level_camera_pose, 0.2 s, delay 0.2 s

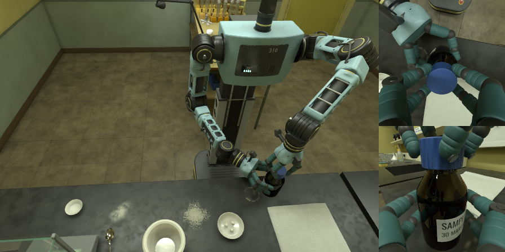R 336 769 456, 78 8 -62, -62 -1 -79, 60, tips 19 -37 130, 19 40 131, -19 39 131, -19 -38 131. L 337 686 456, 0 100 0, 97 0 24, 27, tips 19 22 129, 19 -22 130, -19 -23 130, -19 23 130. Camera 826, 2 72 70, 100 -2 0
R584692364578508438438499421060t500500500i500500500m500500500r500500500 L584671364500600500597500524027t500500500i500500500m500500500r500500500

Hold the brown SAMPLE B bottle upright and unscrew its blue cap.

R584693364578508438438500421046t500533491i500449480m500449480r500549480 L584671364500600500589500455033t500503500i500497500m500497500r500503500
